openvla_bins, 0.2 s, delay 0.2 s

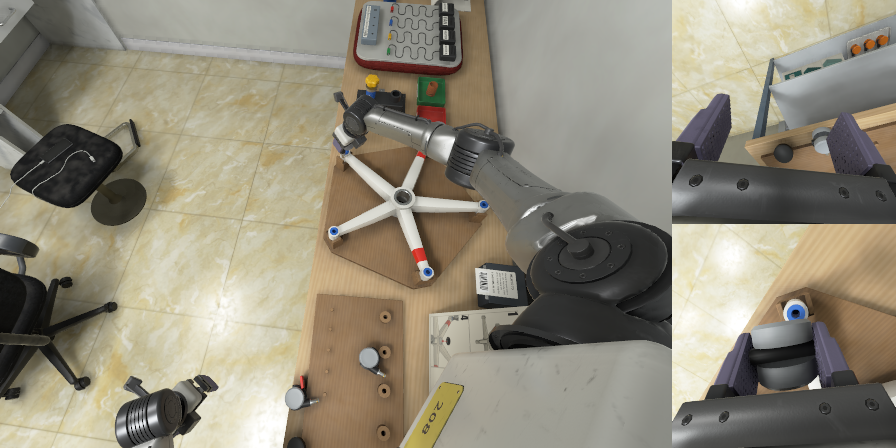R 30 -258 960, -21 13 97, 79 -56 24, 51. L -317 399 682, 0 41 91, 62 -72 32, 94. Base. Head -52 66. Camera 953, 0 -41 -91

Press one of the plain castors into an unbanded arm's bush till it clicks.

131 122 132 139 120 132 113 128 128 128 128 128 128 255 128 128 128 128 128
